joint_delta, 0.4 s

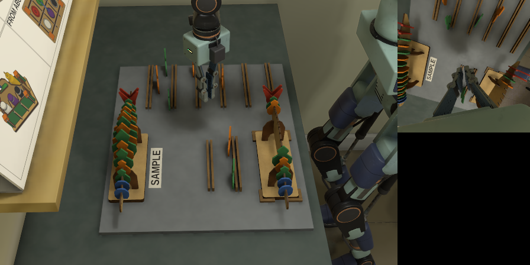R joints -35 42 -33 92 26 55 52, 555 117 169, -1 0 -100, -85 -52 0, 8. Torso joints 402. Base. Camera 672 1150 1097, -6 -69 -72, -99 10 -1

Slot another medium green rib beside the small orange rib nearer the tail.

R573567476410540539592501
